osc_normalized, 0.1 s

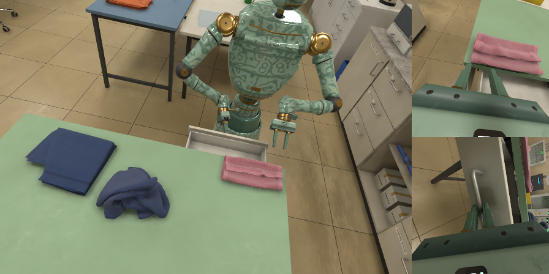R 363 -108 718, 84 31 -45, 47 0 88, 12. L 523 133 883, 81 0 -58, -1 -100 -2, 40. Base. Camera 1368 -222 1756, -68 0 -74, -15 98 14

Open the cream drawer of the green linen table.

[-0.017, 0.001, 0.003, 0.000, 0.000, 0.000, 1.00, 0.000, 0.000, 0.000, 0.000, 0.000, 0.000, 0.27, 0.000, 0.000, 0.000]
